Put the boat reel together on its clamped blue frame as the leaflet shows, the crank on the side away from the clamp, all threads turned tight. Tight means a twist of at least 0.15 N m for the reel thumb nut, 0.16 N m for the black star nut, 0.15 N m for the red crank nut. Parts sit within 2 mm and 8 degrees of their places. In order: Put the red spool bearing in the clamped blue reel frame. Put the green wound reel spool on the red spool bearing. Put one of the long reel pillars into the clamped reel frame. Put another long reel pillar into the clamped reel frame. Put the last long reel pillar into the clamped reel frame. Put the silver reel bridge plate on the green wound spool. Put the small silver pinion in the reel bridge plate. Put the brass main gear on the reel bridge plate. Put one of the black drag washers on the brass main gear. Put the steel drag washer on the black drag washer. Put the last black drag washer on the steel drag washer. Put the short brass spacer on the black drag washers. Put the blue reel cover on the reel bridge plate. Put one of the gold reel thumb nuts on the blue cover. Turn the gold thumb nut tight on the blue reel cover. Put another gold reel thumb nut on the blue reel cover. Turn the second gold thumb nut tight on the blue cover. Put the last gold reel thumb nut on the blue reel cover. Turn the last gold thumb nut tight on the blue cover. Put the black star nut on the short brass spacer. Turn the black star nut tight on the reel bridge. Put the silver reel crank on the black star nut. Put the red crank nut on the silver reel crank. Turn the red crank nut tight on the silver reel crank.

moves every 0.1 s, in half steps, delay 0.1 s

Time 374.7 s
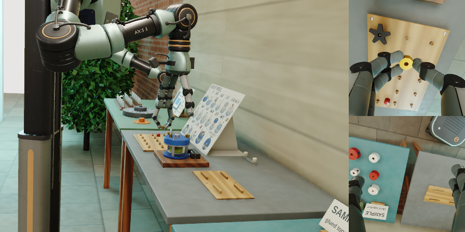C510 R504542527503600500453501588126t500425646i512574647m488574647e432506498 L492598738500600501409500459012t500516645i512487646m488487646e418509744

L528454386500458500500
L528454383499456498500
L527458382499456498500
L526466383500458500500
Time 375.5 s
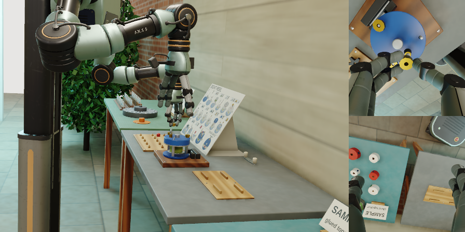C510 R504542527503600500453501588126t500425646i512574647m488574647e432506498 L504585691500600500449500414012t500516645i512487646m488487646e425537702

L506500464500488500500
L500500490500496500500
hold
L498500504
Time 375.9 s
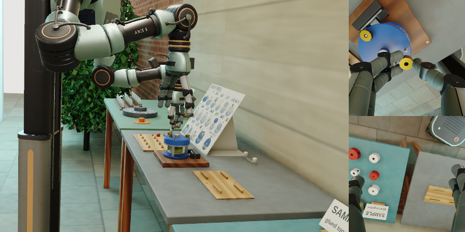C510 R504542527503600500453501588126t500425646i512574647m488574647e432506497 L505586684500600500456500410012t500516645i512487646m488487646e427539688

L498502501
L500514500
L500530500497500500500
L497538500
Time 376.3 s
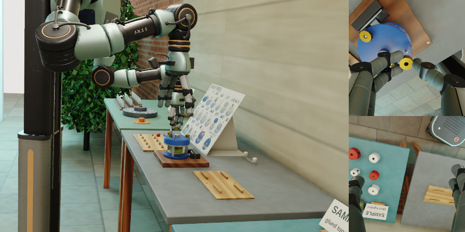C510 R504542527503600500453501588126t500425646i512574647m488574647e432506497 L506588684500600500456500410012t500516645i512487646m488487646e427539688

L497538503
L498528501
L498518501
L497512500
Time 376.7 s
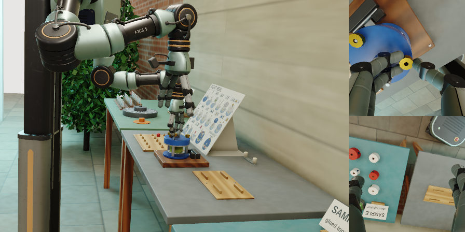C510 R504542527503600500453501588126t500425646i512574647m488574647e432506497 L506595684500600499456499410012t500516645i512487646m488487646e426539688

L497512500
L498508501
hold
hold
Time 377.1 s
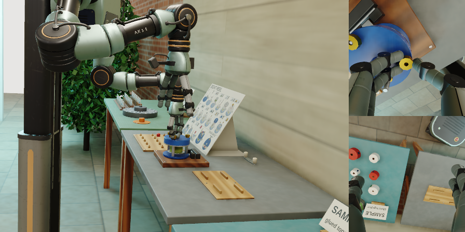C510 R504542527503600500453501588126t500425646i512574647m488574647e432506497 L505597684500600499456499410012t500516645i512487646m488487646e426539688

hold
hold
L498500504
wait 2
L498500504500540500500i500503499m500503499
L498500504500582500500t500492497i500504499m500504499
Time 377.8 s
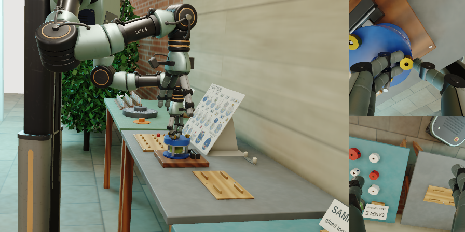C510 R504542527503600500453501588126t500425646i512574647m488574647e432506498 L505597684500600499456499410012t500516645i512487646m488488646e426539688

L500500503500604500500t500491497
L500500503500604500500i500505499
L501500504500602500500
L501500504500604500500
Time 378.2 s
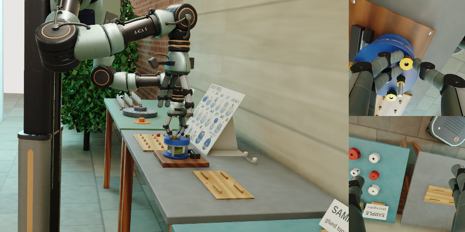C510 R504542527503600500453501588126t500425646i512574647m488574647e432506498 L505597684499600499411499454011t500516645i512487646m488488646e426539688

L500500503500604500500
L500500503500604500500
L500500503500606500500
L500500503500596500500t500494498i500504499m500503499
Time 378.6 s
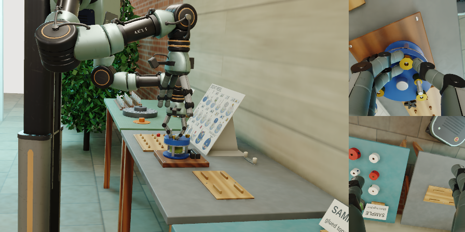C510 R504542527503600500453501588126t500425646i512574647m488574647e432506498 L505597684499600500403499526011t500516645i512487647m488488646e427539688

L498498504499556498500t500498499i500501499m500501499
L497496503499504498500t500501500i500499500m500499500
L497496503499446498500t500502500i500498500m500498500
L496498501500406500500t500503500i500498500m500498500
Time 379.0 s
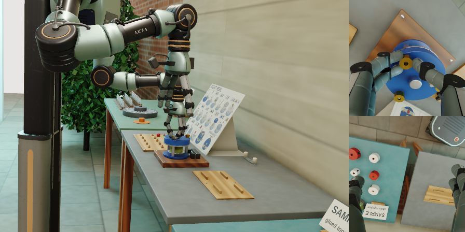C510 R504542527503600500453501588126t500425646i512574647m488574647e432506498 L505597684499600500421500561013t500516645i512486647m488487646e426539688

L496498501500386500500
L497498500500382500500
L499498498502380499500t500499500m500499500
L499500498500382500500
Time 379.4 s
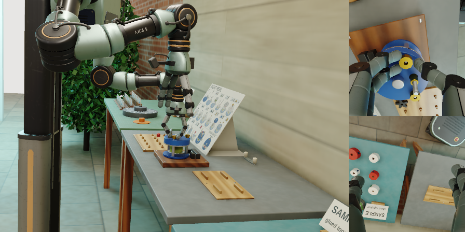C510 R504542527503600500453501588126t500425646i512574647m488574647e432506498 L505597684500600500400500492018t500519645i512484647m488485646e426539688

L499500498500382500500t500499500i500498500m500498500
L500498500500384500500i500501500m500501500
L500498500500416500500t500496500i500506500m500505500
L498498501500468500500i500506500m500505500
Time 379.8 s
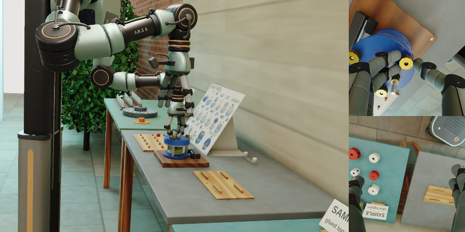C510 R504542527503600500453501588126t500425646i512574647m488574647e432506498 L505597684500600500439500421018t500518645i512483647m488484646e426539687

L497500503500530500500t500496500i500506499m500505500
L497500503499580498500t500499499i500502499m500501499
L497500503499610498500t500495498i500504498m500503499
L495500504500618500500t500492497i500507497m500505498
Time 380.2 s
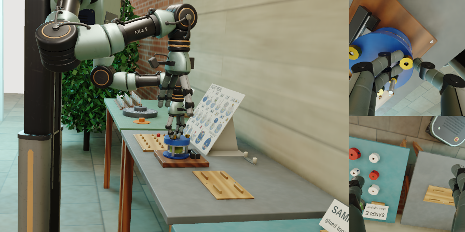C510 R504542527503600500453501588126t500425646i512574647m488574647e432506497 L506597684500600500431500427013t500517646i512487647m488487647e426539687

L495498504500618500500t500491497m500506498
L498498504500616500500i500508497
L498500504500616500500m500506498
L498498504500618500500
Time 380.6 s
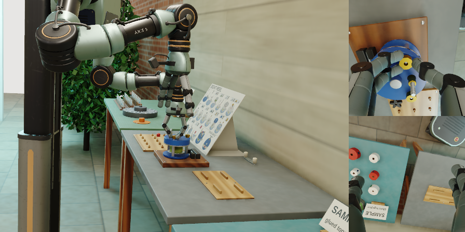C510 R504542527503600500453501588126t500425646i512574647m488574647e432506497 L505597684500600500400500503011t500516645i512487647m488487647e426539688

L498498504500604500500t500495498i500505498m500504498
Lt500499500i500501500m500501500
L498498504500494500500t500501500i500499500m500499500
L497498503500438500500t500503500i500498500m500498500
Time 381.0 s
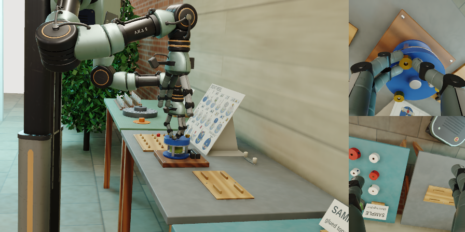C510 R504542527503600500453501588126t500425646i512574647m488574647e432506497 L505597684500600500423500564012t500516645i512486647m488487647e426539688

L497500503500400500500t500504500i500497500m500497500
L497500500500386500500t500503500
L497500500500380500500t500501500
L499498498500382500500t500499500i500499500m500498500
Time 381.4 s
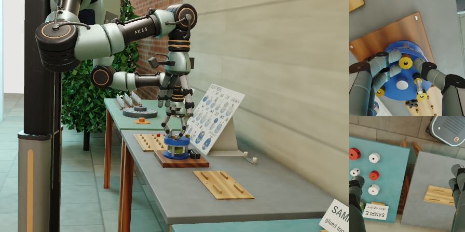C510 R504542527503600500453501588126t500425646i512574647m488574647e432506497 L505597684500600500400500509019t500519645i512483647m488484647e426539688

L500498500500384500500t500499500i500498500
L500498500500382500500
L500500500500386500500t500498500i500505499m500503500
L500498500502426499500t500495500i500507499m500506500
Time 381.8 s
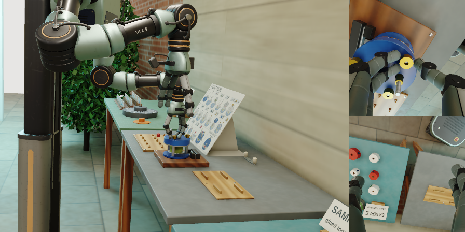C510 R504542527503600500453501588126t500425646i512574647m488574647e432506498 L505597684499600500427500432019t500519645i512482647m488482647e426539687

L498498501502480499500
L498498501499542498500t500500499i500506500m500506500
L497500503500588500500i500501500m500503500
L497500503500610500500t500495498i500503498m500503498
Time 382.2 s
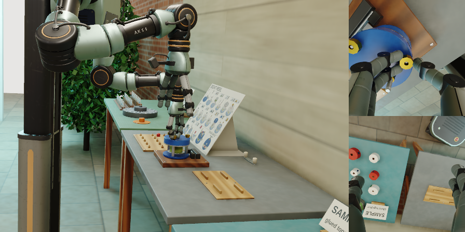C510 R504542527503600500453501588126t500425646i512574647m488574647e432506498 L505597684500600500442500419013t500517646i512486647m488487647e426539687

L496500501498618501500t500490498i500505498m500503498
L497498503498620501500t500489497i500508497m500505498
L497498503500618500500i500508497m500506498
L500498503500616500500i500509497
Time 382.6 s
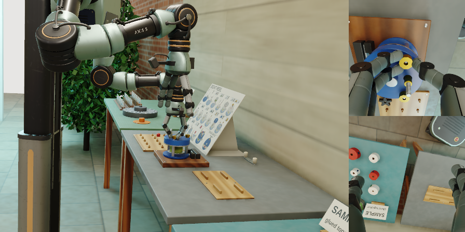C510 R504542527503600500453501588126t500425646i512574647m488574647e432506498 L505597684500600500401500487011t500515645i512486647m488488647e426539688

L500498503500618500500i500509496
L498498504500594500500t500496498i500505498m500504498
L497498503500542500500t500499500i500501500m500501500
L497498503500482500500t500501500i500499500m500498500
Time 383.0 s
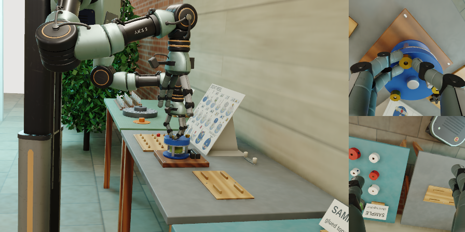C510 R504542527503600500453501588126t500425646i512574647m488574647e432506497 L505597684500600500420500560011t500515645i512486647m488488647e426539688

L497498500500428500500t500503500i500497500m500497500
L497500500500396500500t500504500i500496500m500496500
L497500500500382500500
L497500500499380498500t500501500
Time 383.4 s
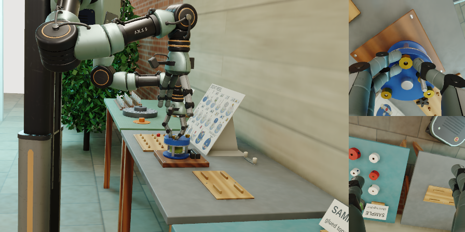C510 R504542527503600500453501588126t500425646i512574647m488574647e432506497 L505597684500600500403499526017t500518645i512483647m488485647e426539688

L499498498499382498500m500498500
L500498500500382500500
L500498500500384500500i500500499
L500500500500392500500t500496500i500506499m500506499
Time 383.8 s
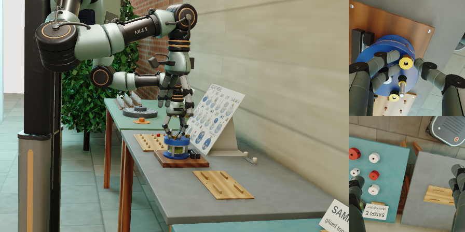C510 R504542527503600500453501588126t500425646i512574647m488574647e432506497 L505597684500600500417500445020t500519646i512481647m488482647e426539687

L498498501500436500500t500495500i500507499
L498498501500490500500t500495500i500506500
L497498503500552500500t500500499i500505500m500505500
L497500503500596500500t500496498i500502499m500501499
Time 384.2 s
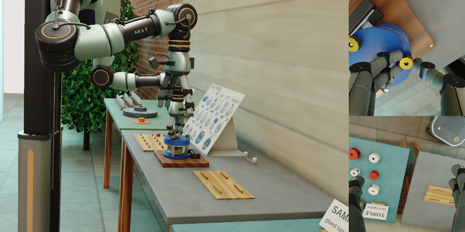C510 R504542527503600500453501588126t500425646i512574647m488574647e432506497 L505597684500600500450500413014t500517646i512486647m488487647e426539687

L497500503500614500500t500493497i500504498m500503499
L497500503500620500500t500490497i500506497m500504498
L497498503500620500500i500507497
L500498503500618500500m500505498
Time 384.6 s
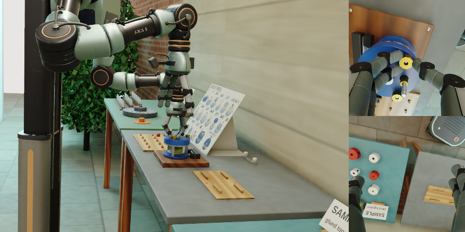C510 R504542527503600500453501588126t500425646i512574647m488574647e432506498 L505597684500600500405500470011t500516645i512486647m488488646e426539687

L500498503500618500500
L500498503500618500500
L500498503500590500500
L498498501500546500500
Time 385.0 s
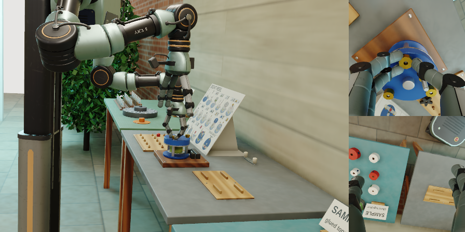C510 R504542527503600500453501588126t500425646i512574647m488574647e432506498 L505597684500600501414500550011t500515645i512486647m488488646e426539688

Lt500494498m500503499
Lt500495498i500506498m500502499
hold
hold
L497498503m500503499
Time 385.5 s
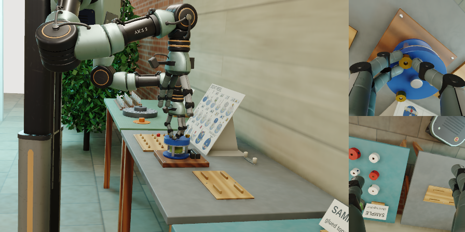C510 R504542527503600500453501588126t500425646i512574647m488574647e432506497 L505597684500600501425500567011t500515645i512486647m488487646e426539687

L496498501
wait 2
L496498501498492501500t500497499i500504498m500502499
L496498501498478501500t500499500i500501500m500501500
L496498501500442500500t500501500i500499500m500499500
L497498500500406500500t500502500i500498500m500498500
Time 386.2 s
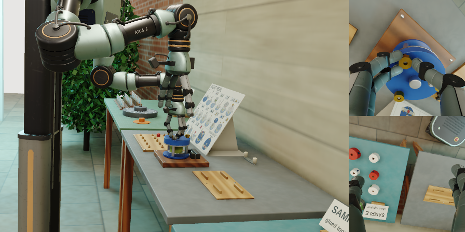C510 R504542527503600500453501588126t500425646i512574647m488574647e432506497 L505597684500600500421500561012t500515645i512485647m488487646e426539688

L496498498500384500500t500503500i500497500m500497500
L497498500500382500500
L498500501502380499500
L500500500502382499500
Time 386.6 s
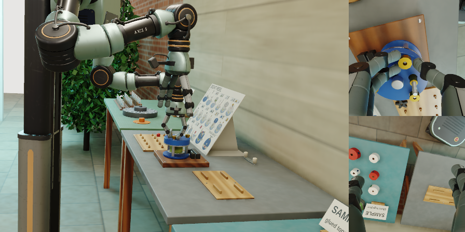C510 R504542527503600500453501588126t500425646i512574647m488574647e432506497 L505597684499600500400499492018t500518646i512483647m488484647e426539688

L499498498500380500500m500499500
L500498500499384498500t500499500i500502500m500501500
L500498500499416498500t500495500i500506500m500505500
L498500501500470500500
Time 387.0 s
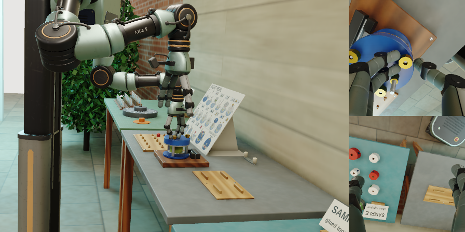C510 R504542527503600500453501588126t500425646i512574647m488574647e432506497 L505597684500600500440500420019t500519646i512482647m488483647e426539687

L498498501500530500500t500495500i500506500m500505500
L497498503500580500500t500498499i500502499m500501500
L497500503500608500500t500495498i500505498m500502499
L497500503500618500500t500492497i500507497m500505498
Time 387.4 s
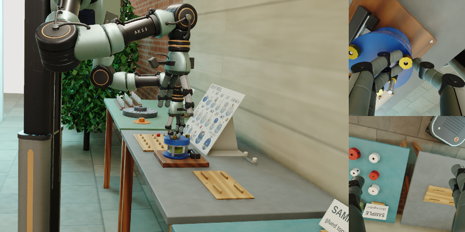C510 R504542527503600500453501588126t500425646i512574647m488574647e432506497 L505597683500600500431500427013t500516646i512485648m488487647e426539687

L497500503500620500500t500490496i500509496m500507497
L498498504500618500500
L498498504500618500500i500509497
L498498504500618500500
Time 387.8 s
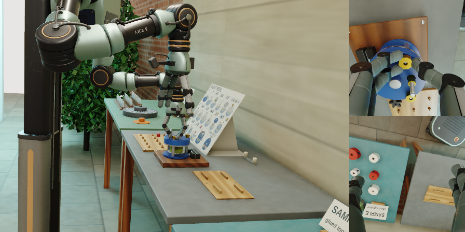C510 R504542527503600500453501588126t500425646i512574647m488574647e432506497 L505597684500600500400500503011t500515646i512486647m488487647e426539687

L498498504500604500500t500494498i500506499m500504499
Lt500499500i500501500m500501500
L497498503500496500500t500501500i500499500m500499500
L497498500500438500500t500503500i500498499m500498500
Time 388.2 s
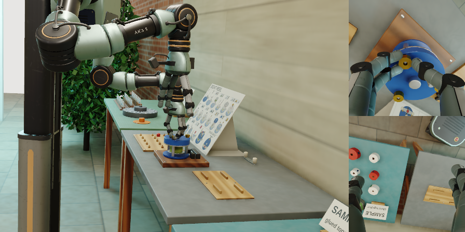C510 R504542527503600500453501588126t500425646i512574647m488574647e432506497 L505597684500600500423500563012t500515646i512485648m488487647e426539688

L497500500500400500500t500504499i500497499m500497499
L497500500500384500500
L497498500500380500500t500502500m500498499
L499498498499382498500m500498500
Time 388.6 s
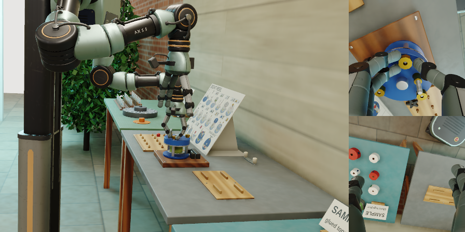C510 R504542527503600500453501588126t500425646i512574647m488574647e432506497 L505597684500600500400500509018t500519645i512483647m488484646e426539687

L500498500499380498500
L500500500500382500500
L500498500500386500500t500497500i500503500m500502501
L500498500500426500500t500495500i500505500m500504500
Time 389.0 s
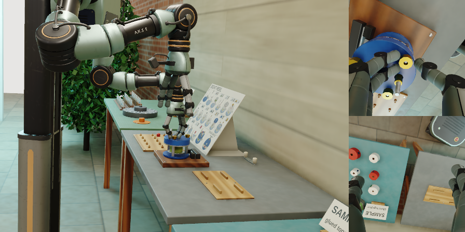C510 R504542527503600500453501588126t500425646i512574647m488574647e432506497 L505597684500600500427500432020t500520646i512482647m488482646e426539687

L498498501500480500500t500495500i500505500m500505500
L497500503500542500500t500499500i500506500m500506500
L497500503500588500500i500501500m500505500
L495500504500614500500t500496499i500503499m500501500
